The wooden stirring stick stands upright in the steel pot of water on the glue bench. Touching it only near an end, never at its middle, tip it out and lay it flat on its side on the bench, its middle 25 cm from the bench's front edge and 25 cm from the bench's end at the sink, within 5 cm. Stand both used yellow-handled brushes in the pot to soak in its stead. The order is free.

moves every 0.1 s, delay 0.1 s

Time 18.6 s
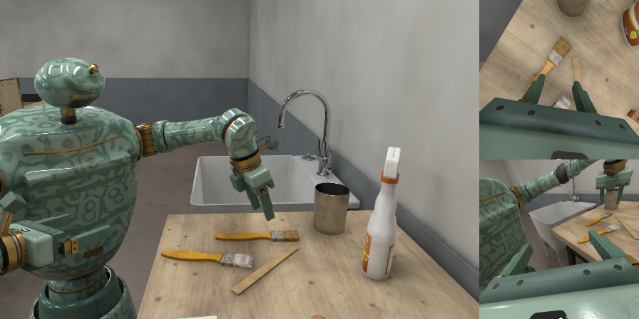C518 R425581397549515586587494451110e335607359 L511590431532594511539497408054e497551497

L462509515503518497500
L467515513503517497500
L473518510502516497500
L483516507502512498500
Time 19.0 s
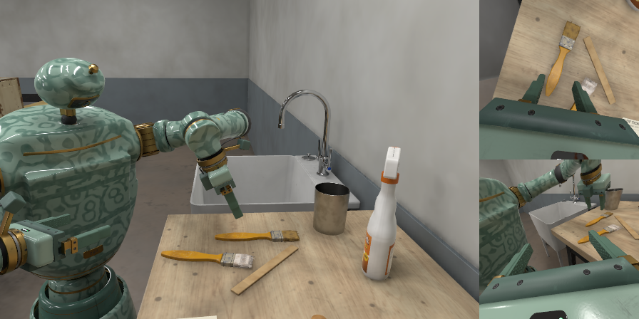C518 R425581397549515586587494451110e335607359 L496594436539592504513499401054e498553502

L490512504501507499500
L495506502501503500500
L498502501
hold
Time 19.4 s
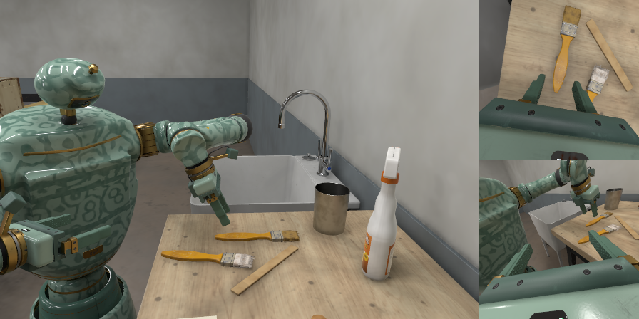C518 R425581397549515586587494451110e335607359 L492599438541591502504500400054e499555503

hold
hold
hold
L504509500
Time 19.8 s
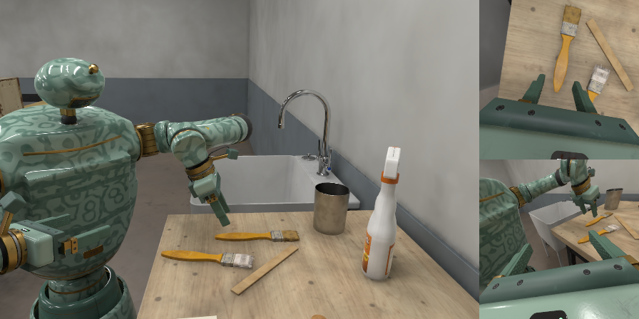C518 R425581397549515586587494451110e335607359 L493599438541591502504501400054e499555503

L509519499
L512525500
L511524500
L508518500
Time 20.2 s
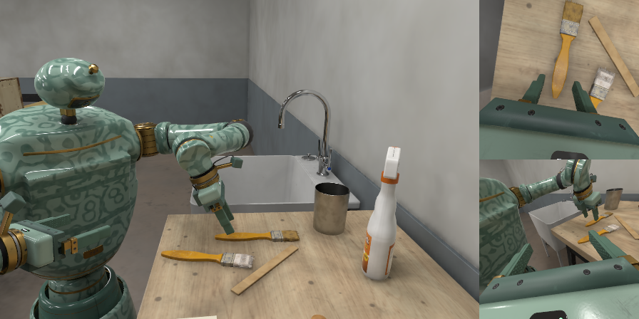C518 R425581397549515586587494451110e335607359 L497607438541591502504501400054e500563504

L505511500
L502505501
hold
hold
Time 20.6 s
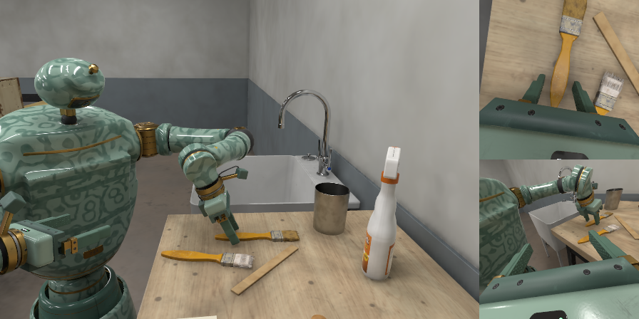C518 R425581397549515586587494451110e335607359 L498611438541591502504501400054e500566504

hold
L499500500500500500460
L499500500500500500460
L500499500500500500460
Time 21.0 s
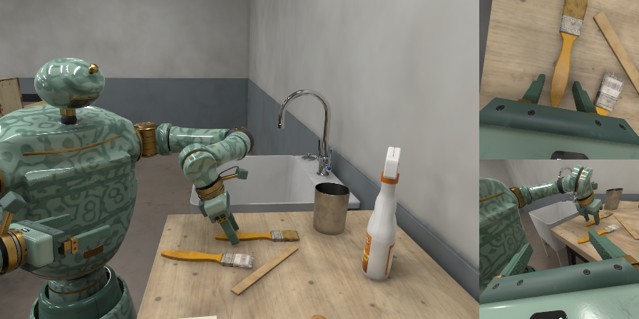C518 R425581397549515586587494451110e335607359 L498611438541591502504501400037e500566504

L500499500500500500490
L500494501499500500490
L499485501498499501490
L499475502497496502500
